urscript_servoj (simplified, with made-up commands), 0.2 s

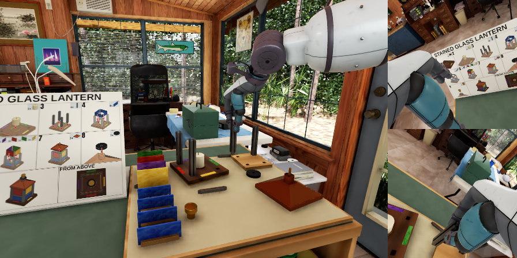R joints 3 118 34 106 77 -59 61, 775 -459 150, 4 -2 -100, 95 -32 4, 1, tips 21 43 153, 24 73 155, 9 54 82. L joints 142 45 -68 104 78 -100 55, 740 171 347, 0 0 -100, -100 0 0, 119, tips 22 14 152, 30 -130 154, 6 -130 154. Torso joints 286. Base. Camera 319 20 311, 79 -55 -26, -57 -82 0
right: servoj([0.0500, 2.0509, 0.5938, 1.8506, 1.3453, -1.0251, 1.0596])
right: rq_move(253)
right: set_thumb([0.021, 0.043, 0.153])
right: set_index([0.024, 0.073, 0.155])
right: set_middle([0.009, 0.054, 0.082])
left: servoj([2.4849, 0.7902, -1.1944, 1.8109, 1.3531, -1.7409, 0.9546])
left: rq_move(0)
left: set_thumb([0.022, 0.014, 0.152])
left: set_index([0.030, -0.130, 0.154])
left: set_middle([0.006, -0.130, 0.154])
set_torso([0.286])
set_base([0.000, 0.000, 0.0000])

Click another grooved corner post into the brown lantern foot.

right: servoj([-0.0303, 2.1354, 0.6494, 1.8025, 1.3760, -0.9712, 1.0604])
right: rq_move(255)
right: set_thumb([0.023, 0.056, 0.149])
right: set_index([0.026, 0.060, 0.151])
right: set_middle([0.009, 0.054, 0.080])
left: servoj([2.4858, 0.7904, -1.1933, 1.8097, 1.3543, -1.7409, 0.9539])
set_torso([0.285])
set_base([0.000, 0.000, -0.0003])
